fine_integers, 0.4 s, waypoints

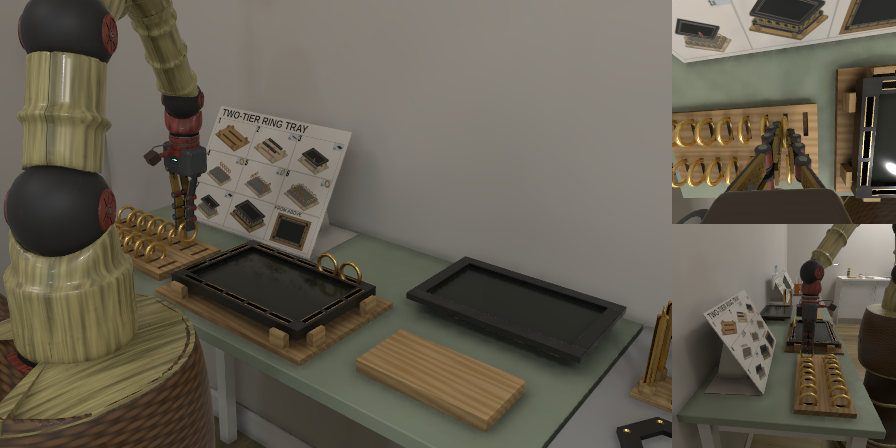R 493 409 62, 0 5 -100, 3 -100 -5, 7. Base. Camera -325 -807 635, 68 63 -37, 69 -73 2
49339,40866,6166,-30883,-518,-36,704,0,0,0

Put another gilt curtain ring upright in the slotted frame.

50352,37045,12988,-30357,5602,-190,0,-2,-3,0
